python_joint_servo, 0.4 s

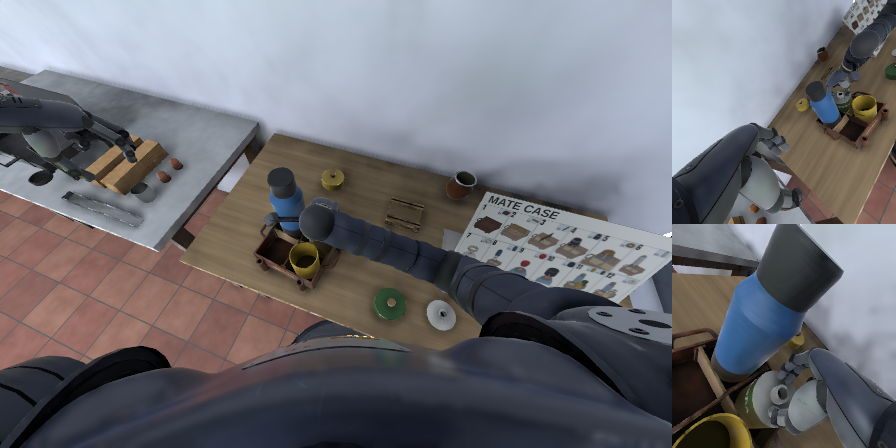R joints 31 11 -64 108 -3 -99 70, 451 16 128, 1 0 -100, 99 -11 1, 40, tips 15 19 124, 24 74 126, 6 74 125, -10 41 61, -21 39 58. L joints 113 87 -99 104 115 -72 -33, 455 389 400, 0 -1 -100, -64 77 -1, 56, tips 15 -11 125, 24 -82 125, 6 -82 125, -10 -40 66, -21 -40 59. Torso joints 747. Base. Head -5 60. Camera 117 -5 704, 50 -4 -87, -9 -100 0
right.servo_j([0.540, 0.189, -1.125, 1.890, -0.046, -1.727, 1.218])
right.gripper.move(0.040)
right.move_thumb(0.015, 0.019, 0.124)
right.move_index(0.024, 0.074, 0.126)
right.move_middle(0.006, 0.074, 0.125)
right.move_ring(-0.010, 0.041, 0.061)
right.move_little(-0.021, 0.039, 0.058)
left.servo_j([1.977, 1.513, -1.732, 1.815, 2.007, -1.252, -0.580])
left.gripper.move(0.056)
left.move_thumb(0.015, -0.011, 0.125)
left.move_index(0.024, -0.082, 0.125)
left.move_middle(0.006, -0.082, 0.125)
left.move_ring(-0.010, -0.040, 0.066)
left.move_little(-0.021, -0.040, 0.059)
torso.move(0.747)
base.move(0.000, 0.000, 0.000)
head.move(-0.085, 1.047)

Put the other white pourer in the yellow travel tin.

right.servo_j([0.544, 0.187, -1.121, 1.896, -0.044, -1.736, 1.214])
right.move_ring(-0.010, 0.040, 0.065)
right.move_little(-0.021, 0.039, 0.059)
left.move_thumb(0.016, -0.011, 0.125)
